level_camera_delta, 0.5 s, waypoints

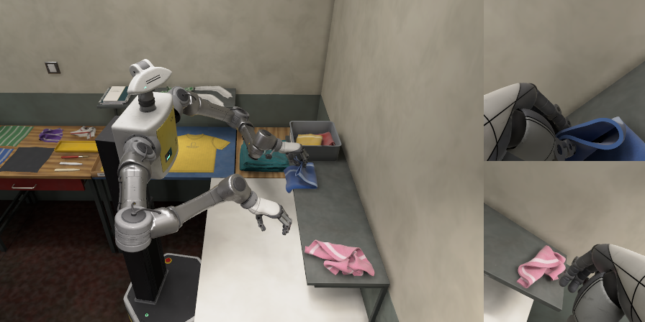R 116 989 912, 18 98 -3, 97 -18 -15, 59, tips 12 13 134, 24 88 136, 6 89 135, -11 89 131. L 285 1087 1400, 44 90 -1, -90 44 1, 1, tips 18 -45 133, 25 -62 136, 5 -62 137, -11 -53 132. Base. Camera 1485, 0 61 80, 100 0 0

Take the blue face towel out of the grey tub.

R500500500500500500501t499500500i500500500m500500500r500500500 L535473500500501522499t503473487i497521491m500513494r500500500 B501500500
